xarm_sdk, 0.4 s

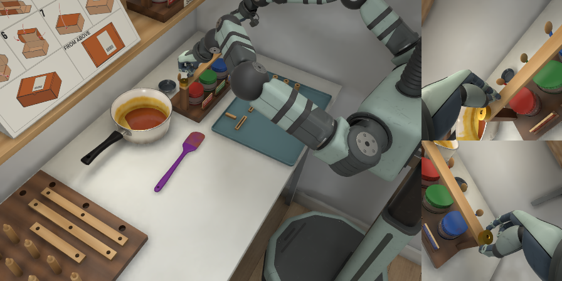R 686 -74 149, -1 0 -100, 90 43 -1, 18, tips 8 17 105, 17 59 106, 6 37 58, -8 34 53. L 651 167 145, 1 0 -100, -99 -16 -1, 0, tips 7 -42 102, 15 -36 103, 5 -36 62, -8 -34 55. Base. Camera -48 888 971, 42 -50 -76, -74 -67 3
right.set_servo_cartesian([686.4, -73.5, 148.9, -179.6, -0.4, 115.7])
right.set_gripper_position(194)
right.move_thumb(7.6, 17.1, 105.1)
right.move_index(17.5, 59.0, 105.7)
right.move_middle(5.8, 37.0, 58.4)
right.move_ring(-8.4, 34.0, 53.4)
left.set_servo_cartesian([650.5, 166.6, 144.8, -179.6, 0.1, -80.5])
left.set_gripper_position(0)
left.move_thumb(6.9, -42.5, 101.7)
left.move_index(15.3, -36.0, 103.1)
left.move_middle(5.4, -36.4, 61.6)
left.move_ring(-8.3, -33.7, 55.3)
base.move(0.0, 0.0, 0.0)

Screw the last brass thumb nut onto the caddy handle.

right.set_servo_cartesian([686.9, -73.2, 148.3, -179.5, -0.4, 115.7])
right.set_gripper_position(2)
right.move_thumb(2.0, 30.7, 104.2)
right.move_index(23.6, 45.3, 103.8)
right.move_middle(5.7, 36.8, 57.7)
right.move_ring(-8.3, 34.0, 52.6)
left.set_servo_cartesian([649.6, 167.7, 140.4, -179.9, 0.3, -80.5])
left.move_thumb(12.6, -36.6, 104.4)
left.move_index(14.2, -41.4, 105.5)
left.move_middle(5.4, -36.1, 61.5)
left.move_ring(-8.3, -33.7, 55.4)
